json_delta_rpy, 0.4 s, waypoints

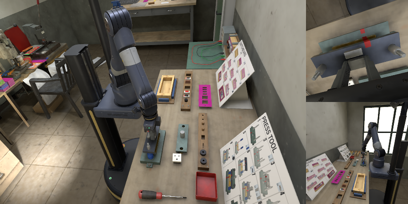R 275 -262 944, 0 0 -100, 0 100 0, 34. Base. Camera 481 -894 1680, -22 75 -62, 98 18 -12

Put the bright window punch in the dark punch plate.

{"arm": {"position": {"x": 0.2, "y": -0.2, "z": 0.2}, "rotation": {"roll": 0.0, "pitch": -0.1, "yaw": 0.0}, "grip": 0.00}}
